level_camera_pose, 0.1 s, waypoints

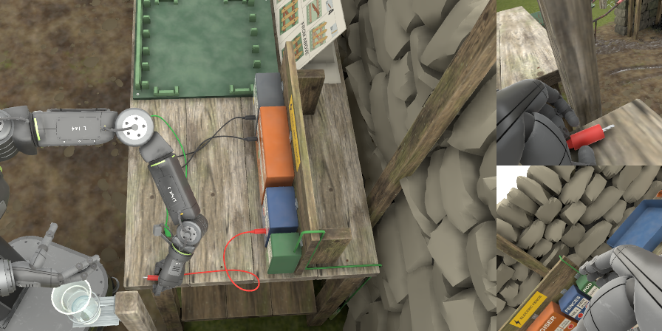R -273 984 331, 53 14 84, 80 23 -55, 81, tips 13 -10 103, 18 89 104, 3 90 105, -11 90 102, -24 88 86. L -170 1436 388, -50 87 2, 3 -1 100, 14, tips 15 -21 90, 14 -58 92, 5 -37 63, -8 -34 56, -18 -33 50. Base. Camera 1436, 5 89 46, 100 -6 0
R432746333553514584580523445081t500500500i500500500m500500500r500500500l500500500 L458859347450587502503499600014t500500500i500500500m500500500r500500500l500500500 B500500500

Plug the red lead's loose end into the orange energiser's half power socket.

L458859347450587502503499600008t500496501i501505500
